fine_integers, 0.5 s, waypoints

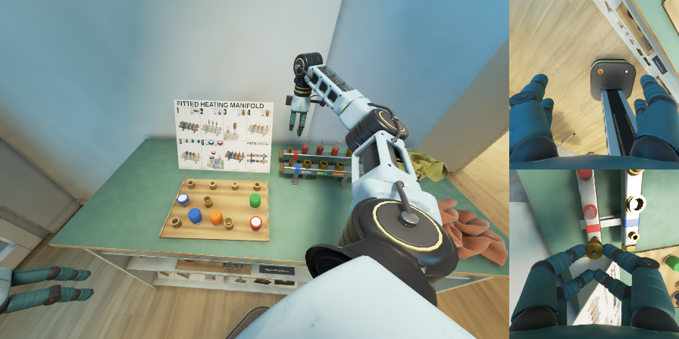R 469 -585 196, 0 0 -100, -59 81 0, 17, tips 18 -16 131, 19 17 131, -19 6 127, -19 -7 127. L 371 182 207, -1 0 -100, 0 -100 0, 112, tips 19 66 131, 19 -66 131, -19 -66 131, -19 66 131. Base. Head -41 44. Camera 122 -58 552, 54 -48 -70, -66 -75 0
46940,-58541,19601,9728,-29845,-42,1711,1830,-1634,13080,1857,1697,13101,-1857,607,12724,-1857,-654,12713,37068,18215,20686,-31398,-3,89,11170,1857,6611,13104,1857,-6608,13104,-1857,-6607,13104,-1857,6615,13101,0,0,0,-7201,7619

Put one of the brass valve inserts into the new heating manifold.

46481,-58316,19925,9733,-29875,-16,221,1830,-611,12695,1857,-49,12401,-1857,204,12533,-1857,-219,12521,36662,18422,20813,-31415,-7,10,11170,1857,6611,13104,1857,-6608,13104,-1857,-6607,13104,-1857,6615,13101,-8583,3486,-2,-7201,7619
